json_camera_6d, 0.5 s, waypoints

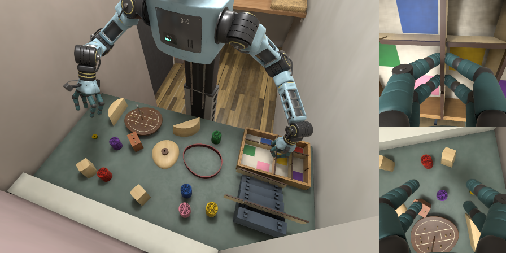R -426 -71 788, -21 86 47, -88 -38 29, 63, tips 19 -40 131, 19 40 131, -19 40 131, -19 -40 131. L 442 134 952, -6 55 83, 94 30 -13, 0, tips 19 8 130, 19 -7 130, -19 -7 131, -19 8 131. Base. Camera 1769, -3 -57 -82
{"right": {"position": [-0.426, -0.071, 0.788], "rotation": [-0.431, 0.347, -0.833, -0.877, -0.380, 0.295], "gripper": 0.063, "thumb": [0.019, -0.040, 0.131], "index": [0.019, 0.040, 0.131], "middle": [-0.019, 0.040, 0.131], "ring": [-0.019, -0.040, 0.131]}, "left": {"position": [0.442, 0.134, 0.952], "rotation": [0.324, -0.780, 0.535, 0.944, 0.302, -0.131], "gripper": 0.000, "thumb": [0.019, 0.008, 0.130], "index": [0.019, -0.007, 0.130], "middle": [-0.019, -0.007, 0.131], "ring": [-0.019, 0.008, 0.131]}, "base": [0.000, 0.000, 0.000]}

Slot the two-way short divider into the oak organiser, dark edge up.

{"right": {"position": [-0.426, -0.071, 0.788], "rotation": [-0.430, 0.347, -0.833, -0.877, -0.381, 0.294], "gripper": 0.063, "thumb": [0.019, -0.040, 0.131], "index": [0.019, 0.041, 0.131], "middle": [-0.019, 0.041, 0.131], "ring": [-0.019, -0.040, 0.131]}, "left": {"position": [0.442, 0.140, 0.962], "rotation": [0.323, -0.780, 0.536, 0.945, 0.296, -0.139], "gripper": 0.000, "thumb": [0.019, 0.002, 0.127], "index": [0.019, 0.005, 0.124], "middle": [-0.019, 0.005, 0.124], "ring": [-0.019, -0.003, 0.124]}, "base": [0.000, 0.000, 0.000]}
